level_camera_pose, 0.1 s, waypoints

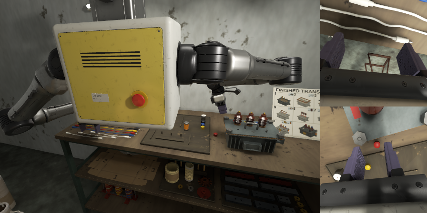R 352 393 855, 31 94 -15, -37 -3 -93, 36. L -462 513 886, 0 100 0, 98 0 -22, 94. Base. Camera 573, -1 38 92, 100 4 0
R588598464531594485463497407036 L384628472500600500598500478094 B500500500

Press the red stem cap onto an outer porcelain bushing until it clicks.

R583615466539590481460498408036
